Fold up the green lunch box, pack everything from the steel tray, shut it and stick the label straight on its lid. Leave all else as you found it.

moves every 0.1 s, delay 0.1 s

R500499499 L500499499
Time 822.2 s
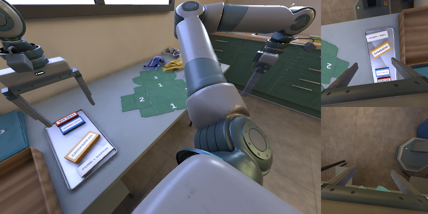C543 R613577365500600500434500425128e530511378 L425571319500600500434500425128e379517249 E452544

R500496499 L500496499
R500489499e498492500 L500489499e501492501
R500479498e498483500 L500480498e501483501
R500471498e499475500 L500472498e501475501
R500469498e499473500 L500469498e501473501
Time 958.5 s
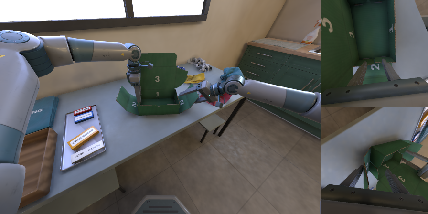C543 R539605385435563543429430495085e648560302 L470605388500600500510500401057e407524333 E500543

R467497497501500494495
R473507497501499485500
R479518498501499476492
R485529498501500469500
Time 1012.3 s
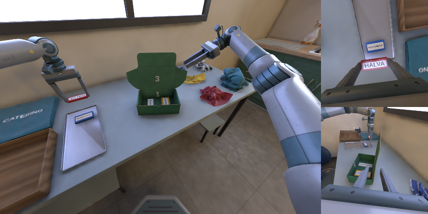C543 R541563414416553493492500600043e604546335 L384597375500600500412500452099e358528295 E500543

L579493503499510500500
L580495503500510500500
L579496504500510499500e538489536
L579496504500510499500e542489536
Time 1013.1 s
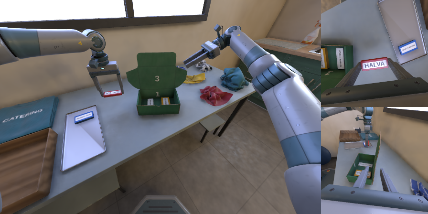C543 R541564414416553493492501600043e604546335 L438592379499600500403499476099e382518316 E500543

L577504512500511500500e560502535
L578503512501509500500e563503532
L577502512e565504529
L577502512501503499500e568505526
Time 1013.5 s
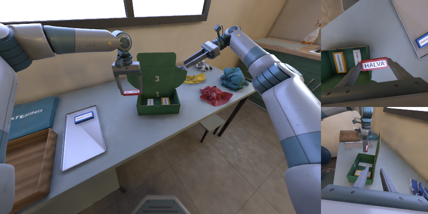C543 R541564414416553493492501600043e604546335 L465594383499600499401499490099e402518327 E500543

L577502512e570507523
L577503512500501499500e573510520
L574508512e574514517
L568517511501501500500
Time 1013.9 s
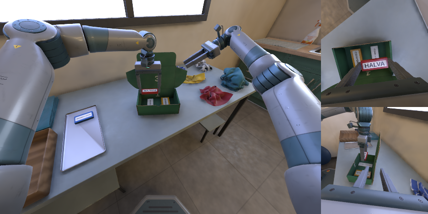C543 R541564414416553493492501600043e604546335 L491595388499600499400499492099e425519335 E500543

L548537508
L526555504501501499500
L508561501
L499553500
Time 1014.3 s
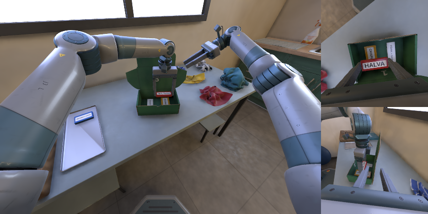C543 R541564414415553493492500600043e603546335 L509606391499600499400499493099e443527340 E500543

L499533499
L499515498501500500500
hold
hold
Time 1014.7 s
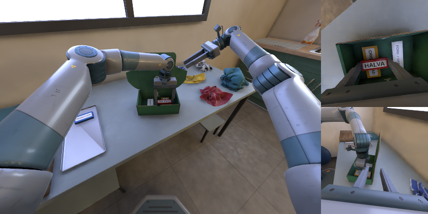C543 R541564413416553493492501600043e604546334 L510620391500600499400500493099e443535341 E500543

hold
hold
hold
hold
L497498499
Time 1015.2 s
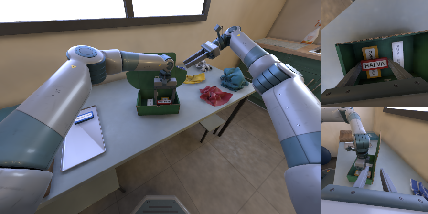C543 R541564413416553493492501600043e604546335 L510620391500600500400500493099e443535341 E500543

hold
hold
L498499499
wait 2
L499499499500500500512
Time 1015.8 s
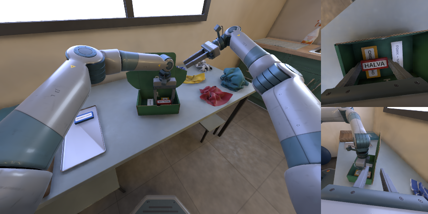C543 R541564413416553493492501600043e604546335 L509620391500600500400500493099e442535341 E500543

hold
hold
hold
L499491499
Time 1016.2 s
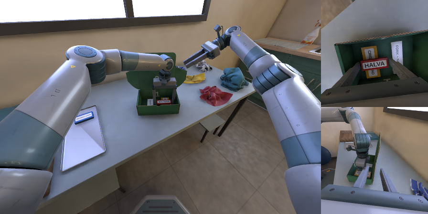C543 R541564413416553493492500600043e604546335 L509620391500600500400500493111e442535341 E500543

L499472499
L497452498e501475495
L492436496500500500497e495465491
L478438491500495500500
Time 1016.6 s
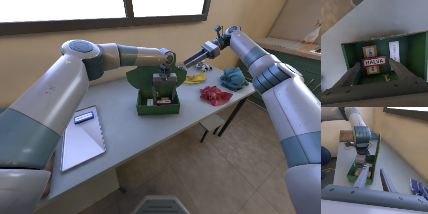C543 R541564413416553493492501600043e604546334 L509610391500600500400500493110e442531340 E500543

L458454483500487500497
L439474477500479500500
L428487473499476500497
L425493471499475499500e428486478
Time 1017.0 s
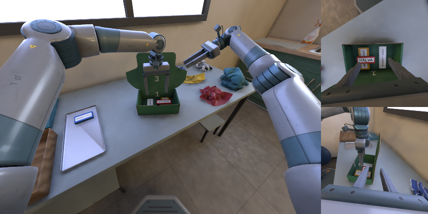C543 R540564414416553493492501600043e603546335 L495595386499600501402500478102e430519336 E500543

L425495470499475500497e431487474
L426496470499475500500e433490471
L426495471499476500497e435494468
L425496471499476500500e437497465
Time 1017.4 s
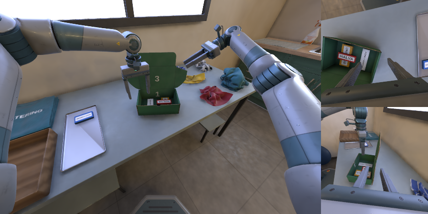C543 R541564414416553493492501600043e604546335 L470594377500600500413500451096e405513327 E500543

L425496471499476500497e439499462
L425497473499473501500e443501460
L426499476499469501497e447505460
L427502481499461501500e453507461
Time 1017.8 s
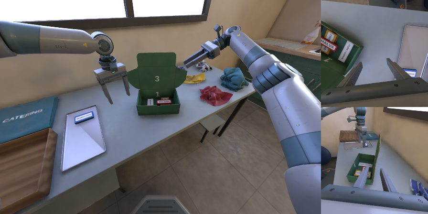C543 R541564414416553493492501600043e604546335 L445593368500600500431500427090e383512314 E500543

L428505487500453500497e458509463
L430507491500446500500e464509465
L431510493500442500497e466518469
L432514494500444501500e467526471
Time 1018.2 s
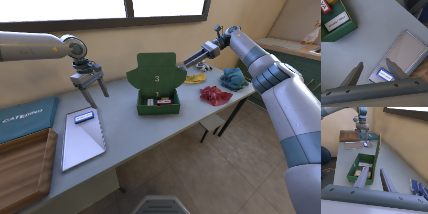C543 R541564414416553493492501600043e604546335 L421595363501600500480500402084e367515300 E500543

L432521494500450501497e470528473
L433529494499458501500e473533476
L435537495500466501497e475536477
L445536496500475501500
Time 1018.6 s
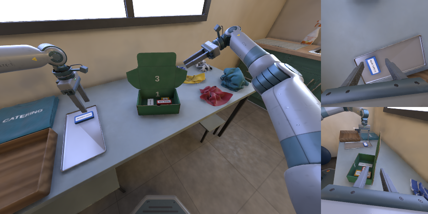C543 R541564414416553493492500600043e604546335 L398602362501600500537499407078e356524289 E500543

L466524496500486501497
hold
L498501499500499501497
hold
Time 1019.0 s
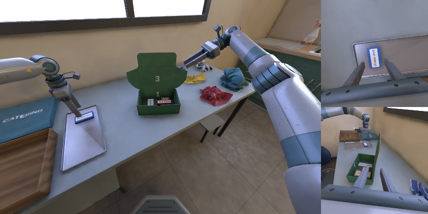C543 R541564414416553493492500600043e604546335 L386611361501600499552499415072e351532284 E500543

L501498499500500500497
L501501499
L502516500
L504533501
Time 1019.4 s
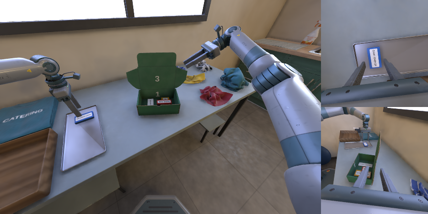C543 R541564414416553493492501600043e604546335 L386611361500600499552499415069e351532284 E500543

L503539501
L502534500
L501520499501500500500
hold
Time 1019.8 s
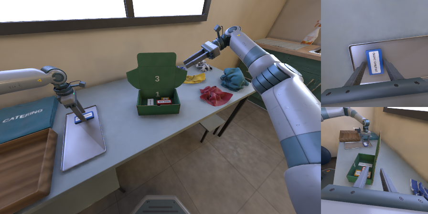C543 R541564414416553493492501600043e604546335 L387622362500600499552499415069e351536286 E500543

hold
L501499499500500500497
hold
L501499500500500500497
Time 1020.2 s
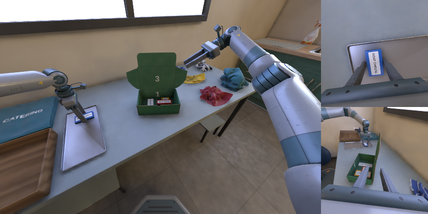C543 R541564414416553493492500600043e604546335 L387625362500600500552499415066e351537286 E500543

hold
L501498499500500500497
hold
L501498499500500500497
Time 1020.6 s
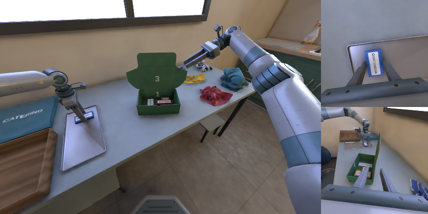C543 R541564414416553493492501600043e604546335 L387625362501600499552499415060e351537287 E500543

hold
L501499499501500500497
hold
hold
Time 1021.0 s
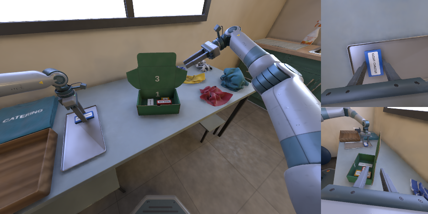C543 R541564414416553493492501600043e604546335 L387625362500600500552500415058e351537287 E500543

hold
L500499499
L500496499
L500475499500503500500e502490500
L501450499500508500500e503480498
L503429500500511500500e504474497
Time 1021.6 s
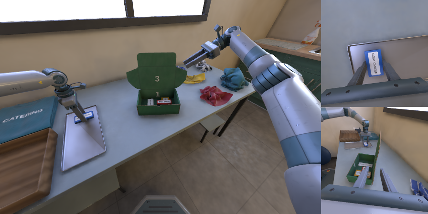C543 R541564414416553493492501600043e604546335 L387623361501600500552499414057e351536286 E500543

L507423499500514500500e506473499
L525436500500523500500e512475510
L546456502500535501500e519477522
L566475504500544501500e526480533
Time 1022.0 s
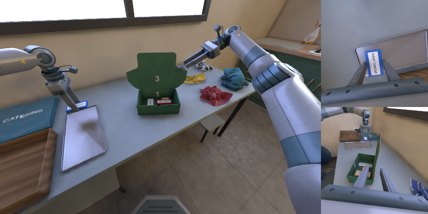C543 R541563414416553493492500600043e604546335 L389600362501600500537500407057e352528284 E500543

L575487504500548501500e530484539
L579493504499548500500e534487542
L580494503499548500500e538488544
L579496506500549499500e542490545
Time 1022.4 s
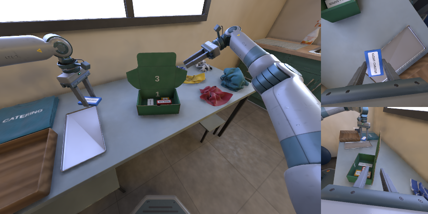C543 R541564414416553493492501600043e604546335 L412593363499600500484500401057e361522295 E500543

L578497510500550499500e545493545
L576499518500552499500e551498548
L574501525500554499500e556503549
L572503531500555500500e561508549
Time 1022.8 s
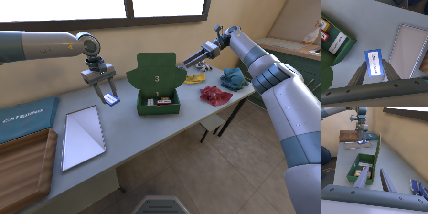C543 R541564414416553493492500600043e604546335 L435593366500600500438499422057e376518311 E500543

L571504534500553500500e564509545
L570504535500540499500e567510542
L569504534501526499500e569510537
L565512532501514499500e566514532
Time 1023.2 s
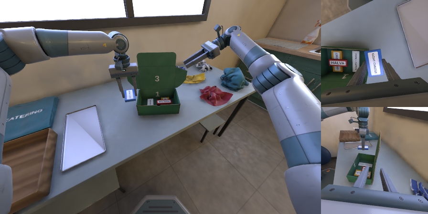C543 R541564414416553493492501600043e604546335 L463594378499600499402499478057e397520326 E500543

L559523529501509500500
L541543521501505500500
L522559511
L505563504
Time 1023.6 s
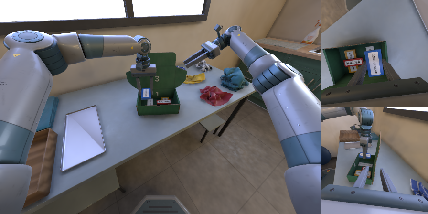C543 R541564414416553493492500600043e604546335 L483601388499600498400499493057e417526336 E500543

L499556500
L497536499
L498518499
hold
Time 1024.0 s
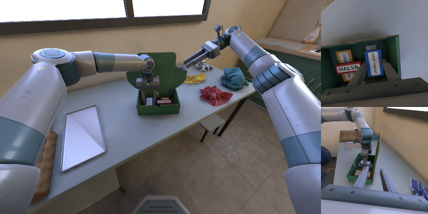C543 R541564413416553493492501600043e604546334 L485621389499600499400499494057e419537338 E500543

hold
hold
R477513497500500500497 L499499499500500499510
R456526496500500500493 L500496499
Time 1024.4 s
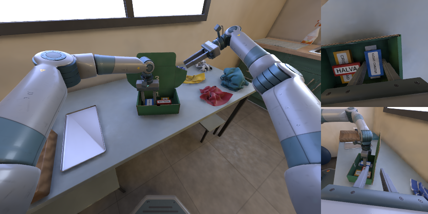C543 R541564413416553493492500600043e604546335 L485622389499600499400499493057e419538339 E500543

R444534494 L500479499e503488499
R449529495500501500500 L500460500
R467518495 L501438500
R484508496500501500464 L503427499502500501497
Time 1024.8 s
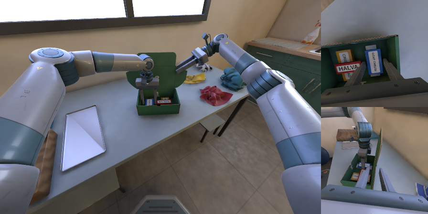C543 R526573412416553493492501600036e602553335 L485617389500600499400500493067e419534338 E500543

L508421503509500501500
L514421507516500502497
L519421511522500502500e509450484
L522421512525500502497e512450482
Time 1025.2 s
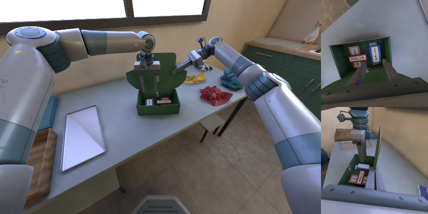C543 R522575412416553494493501600002e602555336 L487592391499600508400500493061e419520335 E500543

L523420513526500501500e514451481
L524421514526500501497e517456481
L526423520525500501500e524462484
L529427529524500502497e531470488
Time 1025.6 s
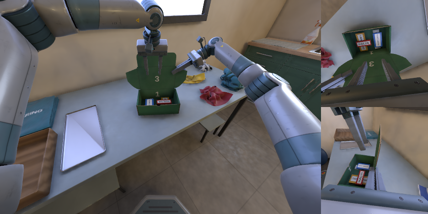C543 R522575412416553494493501600002e602555336 L495565396497593536400500493055e423503328 E500543

L530436542522500502500e539481494
L529451551519500501497e543493501
L519485550513500501500
L509516541507500500497
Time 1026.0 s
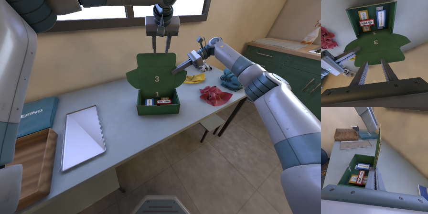C543 R522575412416553494493501600002e602555336 L505543409495581559400499493049e435494325 E500543

L501526526
L498518512502501500497
L498505503
L499500499501500500497
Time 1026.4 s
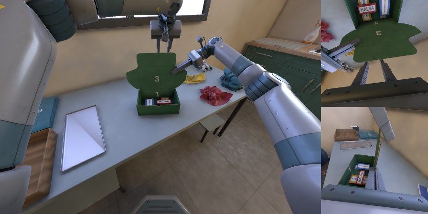C543 R522575412416553494493501600002e602555335 L507548419495577563400500493043e440499328 E500543

hold
L499500499500500500497
hold
L499499498500500500497
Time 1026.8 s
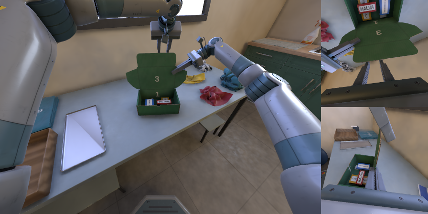C543 R522575412416553494493501600002e602555336 L507548420495577564400500493037e440499328 E500543

hold
L499499496500500500465
L500500488
L500501479
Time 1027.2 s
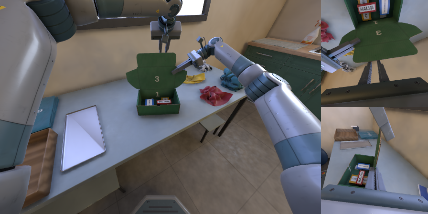C543 R522575412416553494493501600002e602555336 L507548419495577564400499493005e440499328 E500543

L501503468
L501508462
R499500499 L502517460
R499500500499500500500 L501526463
